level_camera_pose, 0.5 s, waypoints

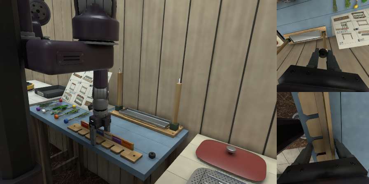R -161 442 745, -1 100 1, 58 0 81, 74. L -172 65 1029, 22 95 23, -53 -8 84, 28. Base. Camera 1277, 1 26 96, 100 -5 0
R460610436499600501558500581074 L457516507522595523447492584028 B500500500

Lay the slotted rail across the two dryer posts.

R460610436499600501558500581052 L457516507522595523447491584018
